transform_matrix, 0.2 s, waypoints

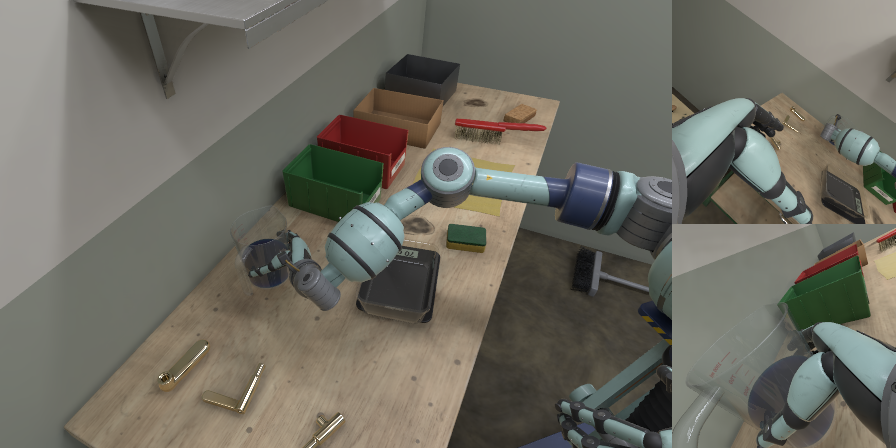R 686 -553 112, 68 -58 -45, -65 -76 -1, 96, tips 14 -11 123, 21 113 120, 3 110 125, -13 106 122. L 391 32 375, -9 -85 -52, -99 2 14, 96, tips 15 12 123, 21 -106 124, 4 -106 125, -13 -107 122. Camera 729 170 835, -20 -71 -67, -95 30 -3
right matrix: 0.339 -0.650 0.679 0.686 -0.303 -0.759 -0.576 -0.553 0.891 -0.010 -0.455 0.112; gripper: 0.096; thumb: 0.014 -0.011 0.123; index: 0.021 0.113 0.120; middle: 0.003 0.110 0.125; ring: -0.013 0.106 0.122
left matrix: 0.104 -0.990 -0.093 0.391 -0.525 0.025 -0.851 0.032 0.845 0.137 -0.517 0.375; gripper: 0.096; thumb: 0.015 0.012 0.123; index: 0.021 -0.106 0.124; middle: 0.004 -0.106 0.125; ring: -0.013 -0.107 0.122

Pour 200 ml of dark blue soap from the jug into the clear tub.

right matrix: 0.347 -0.645 0.681 0.670 -0.300 -0.764 -0.571 -0.537 0.889 -0.006 -0.459 0.142; gripper: 0.093; thumb: 0.013 0.017 0.125; index: 0.021 0.085 0.126; middle: 0.004 0.087 0.127; ring: -0.012 0.097 0.124
left matrix: 0.103 -0.990 -0.092 0.391 -0.524 0.024 -0.851 0.033 0.845 0.136 -0.517 0.375
